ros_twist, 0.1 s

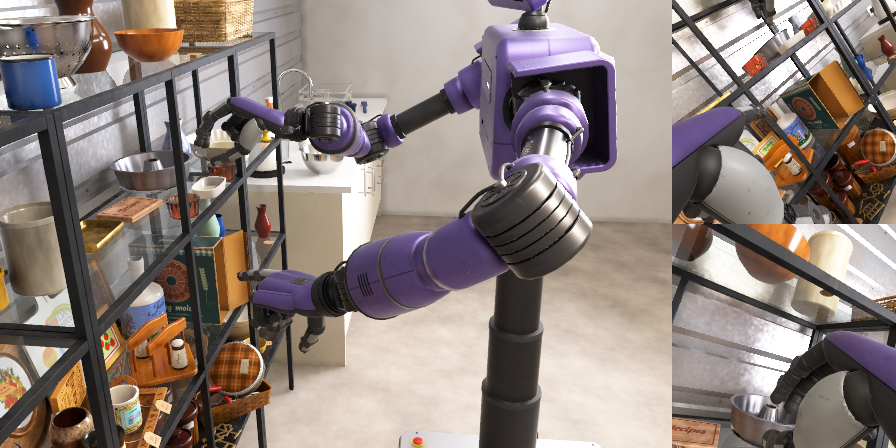R 865 8 543, 76 5 -65, 61 -42 67, 40, tips 26 49 217, 41 115 220, 11 115 219, -17 70 115, -37 68 104. L 598 400 210, 33 -21 -92, -79 48 -39, 104, tips 59 -31 218, 46 -251 169, 9 -71 112, -17 -66 102, -39 -65 95. Camera 266 1652 983, 14 -92 -36, -99 -15 -2

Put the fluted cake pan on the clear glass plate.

right_twist: {linear: {x: -0.202, y: 0.032, z: 0.030}, angular: {x: -0.01, y: 0.02, z: 0.44}}
right_gripper: {position: 0.040}
right_thumb: {thumb_x: 0.000, thumb_y: 0.000, thumb_z: 0.000}
right_index: {index_x: 0.000, index_y: 0.000, index_z: 0.000}
right_middle: {middle_x: 0.000, middle_y: 0.000, middle_z: 0.000}
right_ring: {ring_x: 0.000, ring_y: 0.000, ring_z: 0.000}
right_little: {little_x: 0.000, little_y: 0.000, little_z: 0.000}
left_twist: {linear: {x: 0.000, y: 0.000, z: 0.000}, angular: {x: 0.00, y: 0.00, z: 0.00}}
left_gripper: {position: 0.104}
left_thumb: {thumb_x: 0.000, thumb_y: 0.000, thumb_z: 0.000}
left_index: {index_x: 0.000, index_y: 0.000, index_z: 0.000}
left_middle: {middle_x: 0.000, middle_y: 0.000, middle_z: 0.000}
left_ring: {ring_x: 0.000, ring_y: 0.000, ring_z: 0.000}
left_little: {little_x: 0.000, little_y: 0.000, little_z: 0.000}
